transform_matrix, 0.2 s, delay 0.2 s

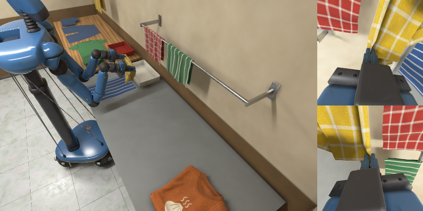R 556 -285 353, 93 0 -36, 36 0 93, 8. L 556 -93 362, 93 0 -36, -36 0 -93, 2. Base. Camera 129 -1434 1133, 35 62 -70, 87 -50 -1
right matrix: 0.000 0.358 0.934 0.556 1.000 0.005 -0.001 -0.285 -0.005 0.934 -0.358 0.353; gripper: 0.008
left matrix: -0.003 -0.361 0.933 0.556 -1.000 0.002 -0.002 -0.093 -0.001 -0.933 -0.361 0.362; gripper: 0.002
base: 0.000 0.000 0.000

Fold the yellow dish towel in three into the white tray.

right matrix: 0.000 0.371 0.929 0.569 1.000 0.004 -0.002 -0.285 -0.004 0.928 -0.371 0.341; gripper: 0.005
left matrix: -0.002 -0.373 0.928 0.569 -1.000 0.004 -0.001 -0.094 -0.003 -0.928 -0.373 0.352; gripper: 0.000
base: 0.001 0.000 0.000
